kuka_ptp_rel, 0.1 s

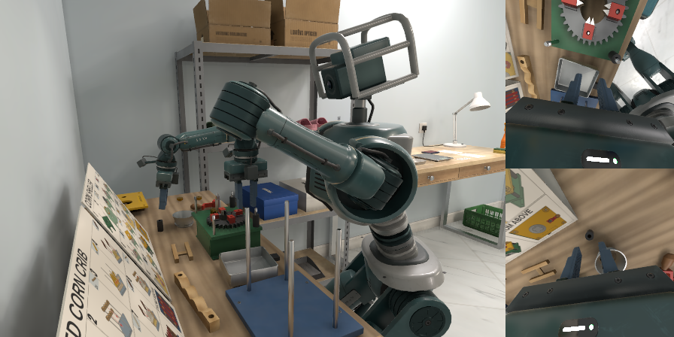R joints 101 16 -110 52 -74 75 20, 640 -139 98, 15 5 -99, 24 -97 -1, 33. L joints 122 21 -103 116 -64 77 29, 332 31 163, 1 0 -100, -86 -50 -1, 30. Torso joints 303. Base. Camera 230 886 455, 9 -97 -22, -100 -9 -2

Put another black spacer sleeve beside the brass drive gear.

R: PTP_REL {A1 -0.69, A2 -0.88, A3 0.08, A4 -1.98, A5 0.10, A6 -0.02, A7 -1.01}
